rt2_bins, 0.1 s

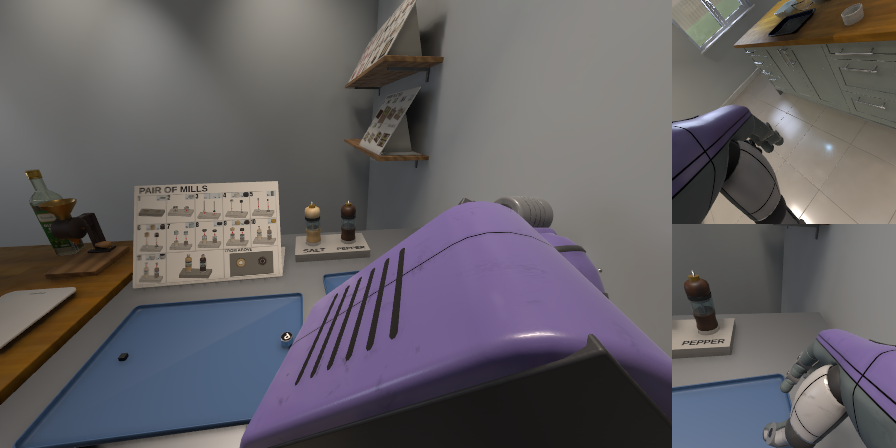R 30 -663 1036, 49 -1 -87, -1 -100 1, 23, tips 15 20 125, 15 73 125, 6 44 75, -10 40 66. L 328 498 1136, 0 0 -100, -100 0 0, 96, tips 15 12 123, 21 -106 124, 4 -106 125, -13 -107 122. Base. Head -73 24. Camera 111 -89 1353, 26 -88 -40, -96 -29 0

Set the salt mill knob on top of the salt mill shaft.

0 114 140 125 128 127 135 195 128 128 128 128 128 128 128 128 128 128 128 128 128 128 128 128 128 128 0 128 128 128 128 128 128 128 128 128 128 128 128 128 128 128 128 128
